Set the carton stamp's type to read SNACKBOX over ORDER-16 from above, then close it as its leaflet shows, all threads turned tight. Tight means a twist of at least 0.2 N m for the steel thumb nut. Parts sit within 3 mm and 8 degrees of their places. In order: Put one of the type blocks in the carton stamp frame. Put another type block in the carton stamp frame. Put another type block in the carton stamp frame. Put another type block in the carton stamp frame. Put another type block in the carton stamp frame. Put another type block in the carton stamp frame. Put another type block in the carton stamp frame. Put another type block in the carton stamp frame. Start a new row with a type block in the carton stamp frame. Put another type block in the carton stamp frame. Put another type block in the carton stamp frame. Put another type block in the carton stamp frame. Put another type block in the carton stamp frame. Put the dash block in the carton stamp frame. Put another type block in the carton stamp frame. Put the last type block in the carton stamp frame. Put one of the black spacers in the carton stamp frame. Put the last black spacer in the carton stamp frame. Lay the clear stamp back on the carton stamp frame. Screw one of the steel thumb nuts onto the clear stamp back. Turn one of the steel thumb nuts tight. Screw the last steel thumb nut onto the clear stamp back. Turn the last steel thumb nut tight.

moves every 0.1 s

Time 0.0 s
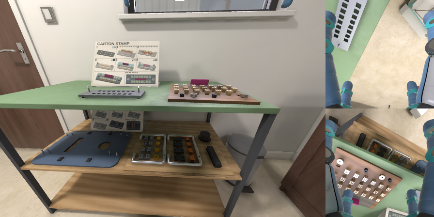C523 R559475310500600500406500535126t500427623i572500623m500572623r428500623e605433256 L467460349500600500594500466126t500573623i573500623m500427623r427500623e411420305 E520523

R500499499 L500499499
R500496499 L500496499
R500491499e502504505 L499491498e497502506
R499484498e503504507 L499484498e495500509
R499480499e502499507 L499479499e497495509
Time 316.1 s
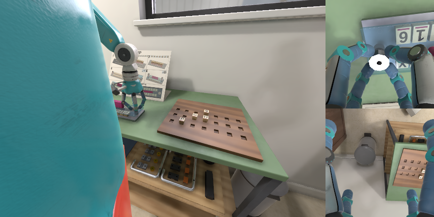C530 R595474255501600500451500587126t500427623i572500623m500572623r428500623e600451191 L470563362500600500406500465025t500518622i519500623m500480623r481500623e422456355 E560530

L499499500500458500500t500505500i506500500m500495500r495500500
L500499500500449499500i506500500m500495500
L500499500500447499500t500503501
L500499500500447500500i502500500m500499500
L500498500500447500500
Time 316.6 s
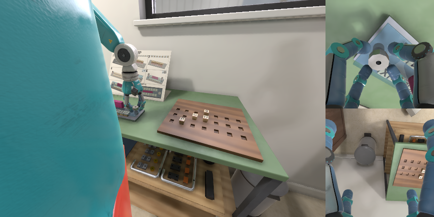C530 R595474255501600500451500587126t500427623i572500623m500572623r428500623e600451191 L470563362500600500468500405035t500524623i525500623m500475623r476500623e422456355 E560530

L500498499500446500500
L499499499500447500500
L499499499500447499500
L499499500500447499500
L500499500499447500500
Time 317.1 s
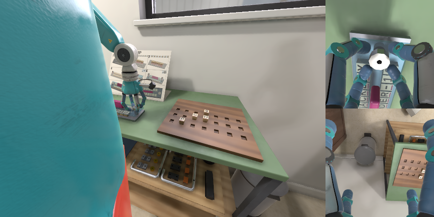C530 R595474255501600500451500587126t500427623i572500623m500572623r428500623e600451191 L470563362500600500561500421035t500524623i525500623m500476623r476500623e422455355 E560530

L500499500499446500500
L500499500500446500500
L499499499500447500500
L499499499500447500500
L499498500500446500500
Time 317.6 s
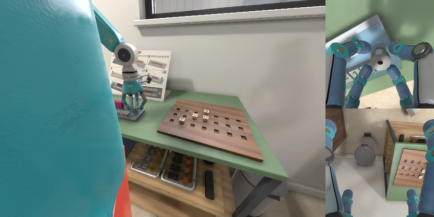C530 R595474255501600500451500587126t500427623i572500623m500572623r428500623e600451191 L470563362500600500600500507035t500524623i525500623m500476623r476500623e422456355 E560530

L500498500500446500500
L500499499500447500500
L499499499500447500500
L499499500500447500500
L499499500500447500500
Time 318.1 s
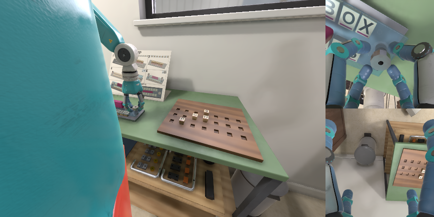C530 R595474255501600500451500587126t500427623i572500623m500572623r428500623e600451191 L470563362500600500549500587035t500524623i525500623m500476623r476500623e422456355 E560530

L500499500500447500500
L500499500500446500500
L500499499500447499500
L499499499500447499500
L499499500500446500500
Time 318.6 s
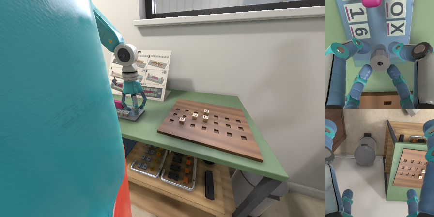C530 R595474255501600500451500587126t500427623i572500623m500572623r428500623e600451191 L470563362500600500455500589035t500524623i525500623m500476623r476500623e422456355 E560530

L499499500499446500500
L500498500499449500500
L499498500500466500500
hold
L499499499500498500500
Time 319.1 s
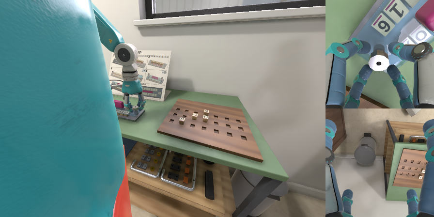C530 R595474255501600500451500587126t500427623i572500623m500572623r428500623e600451191 L470563362500600500408500540035t500524623i525500623m500476623r476500623e422456355 E560530

hold
Lt500496500i497500500m500503500r503500500
L500499500500501500500t500494500i495500500m500505500r504500500
L500499500500502500500m500505500
L500499500500504500500t500494500i495500500m500505500r504500500
L500499499500508500500t500494500i495500500m500505500r504500500
